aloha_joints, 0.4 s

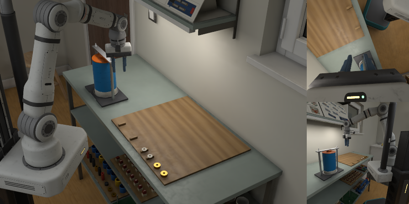R joints -69 14 103 1 62 -45, 229 453 260, -1 1 -100, -91 -41 0, 36. Torso joints 531. Base. Camera 764 -1030 1099, -20 81 -54, 97 25 0
[-1.210, 0.251, 1.797, 0.010, 1.087, -0.792, 0.33, 0.531, 0.000, 0.000, 0.000]

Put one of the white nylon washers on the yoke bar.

[-1.090, 0.213, 1.955, 0.011, 0.968, -0.590, 0.33, 0.531, 0.000, 0.000, 0.000]
